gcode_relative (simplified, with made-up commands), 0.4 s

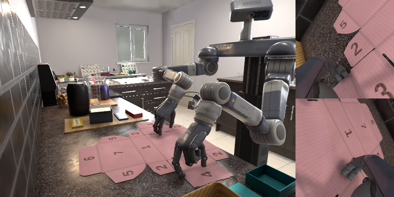R 518 -33 24, -8 -24 -97, 97 20 -13, 63, tips 15 8 124, 24 86 125, 6 86 125, -10 40 66, -22 39 60. L 618 262 22, -9 19 -98, -98 13 12, 62, tips 15 -8 124, 23 -84 125, 6 -86 125, -10 -40 66, -21 -39 60. Base. Camera 974 643 350, -47 -86 -22, -88 48 -2

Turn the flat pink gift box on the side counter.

T1 G91 G1 X0.0 Y0.0 Z0.0 A0.0 B0.0 C0.0 S64.1
T2 G91 G1 X-30.9 Y5.2 Z0.1 A-0.5 B0.1 C6.0 S60.9
T2 M100 (index) 0.0 -1.0 -0.1
